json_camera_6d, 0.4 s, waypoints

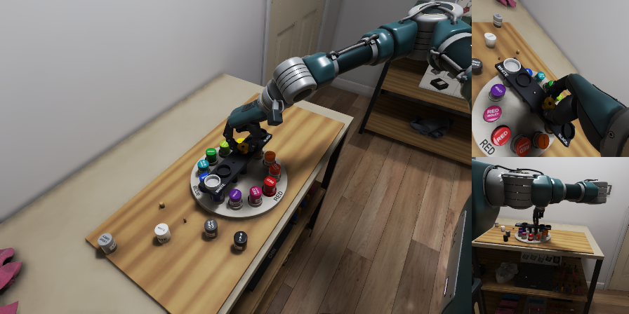R 18 -26 716, 1 72 70, -96 -19 22, 21, tips 11 28 124, 25 63 126, 6 66 125, -10 43 56, -22 42 51. Base. Camera 609, -1 -71 -71
{"arm": {"position": [0.018, -0.026, 0.716], "rotation": [-0.286, 0.669, -0.686, -0.958, -0.189, 0.216], "gripper": 0.021, "thumb": [0.011, 0.028, 0.124], "index": [0.025, 0.063, 0.126], "middle": [0.006, 0.066, 0.125], "ring": [-0.010, 0.043, 0.056], "little": [-0.022, 0.042, 0.051]}, "base": [0.000, 0.000, 0.000]}

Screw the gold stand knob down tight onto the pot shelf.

{"arm": {"position": [0.019, -0.029, 0.716], "rotation": [-0.427, 0.637, -0.642, -0.904, -0.285, 0.318], "gripper": 0.007, "thumb": [0.022, 0.060, 0.111], "index": [0.021, 0.045, 0.119], "middle": [0.005, 0.052, 0.119], "ring": [-0.011, 0.043, 0.056], "little": [-0.021, 0.041, 0.051]}, "base": [0.000, 0.000, 0.000]}
